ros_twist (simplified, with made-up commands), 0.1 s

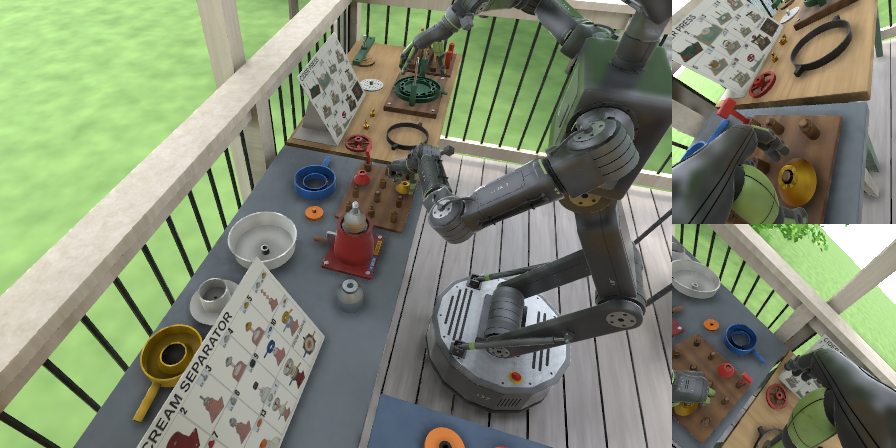R 478 -178 391, -1 0 -100, 96 26 -1, 96, tips 15 -12 123, 21 106 124, 4 106 125, -13 107 122, -28 104 102. L 465 -64 44, 0 -1 -100, -75 66 0, 65, tips 14 -7 124, 24 -87 125, 6 -87 126, -9 -40 66, -22 -39 59. Base. Camera 248 1006 964, 28 -64 -72, -92 -39 -1

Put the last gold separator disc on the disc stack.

right_twist: {linear: {x: 0.000, y: 0.000, z: 0.000}, angular: {x: 0.00, y: 0.00, z: 0.00}}
right_gripper: {position: 0.096}
right_thumb: {thumb_x: 0.000, thumb_y: 0.000, thumb_z: 0.000}
right_index: {index_x: 0.000, index_y: 0.000, index_z: 0.000}
right_middle: {middle_x: 0.000, middle_y: 0.000, middle_z: 0.000}
right_ring: {ring_x: 0.000, ring_y: 0.000, ring_z: 0.000}
right_little: {little_x: 0.000, little_y: 0.000, little_z: 0.000}
left_twist: {linear: {x: 0.000, y: -0.003, z: -0.024}, angular: {x: -0.02, y: -0.02, z: 0.00}}
left_gripper: {position: 0.065}
left_thumb: {thumb_x: 0.000, thumb_y: 0.000, thumb_z: 0.000}
left_index: {index_x: 0.000, index_y: 0.000, index_z: 0.000}
left_middle: {middle_x: 0.000, middle_y: 0.000, middle_z: 0.000}
left_ring: {ring_x: 0.000, ring_y: 0.000, ring_z: 0.000}
left_little: {little_x: 0.000, little_y: 0.000, little_z: 0.000}
cmd_vel: {linear: {x: 0.000, y: 0.000}, angular: {z: 0.00}}
